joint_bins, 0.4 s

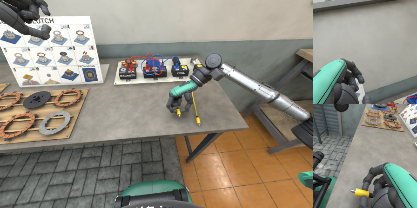R joints 58 52 -52 102 109 -83 -27, 399 -128 30, -47 7 -88, 21 98 -4, 1, tips 18 33 107, 22 55 109, 7 44 65, -10 41 58, -21 41 52. L joints 35 38 12 128 57 -69 28, 526 229 311, 55 -51 -66, -78 -2 -63, 14, tips 17 -26 106, 17 -67 108, 7 -43 74, -10 -40 66, -21 -39 59. Torso joints 222. Base. Head -6 42. Camera 147 -9 406, 63 -8 -77, -10 -99 2

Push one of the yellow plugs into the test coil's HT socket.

159 132 131 142 91 123 164 0 128 128 128 128 128 128 128 129 127 128 129 127 128 128 128 128 128 128 128 128 128 128 38 128 128 128 128 128 128 128 128 128 128 128 128 128 128 128 128 128 128 128 128 128
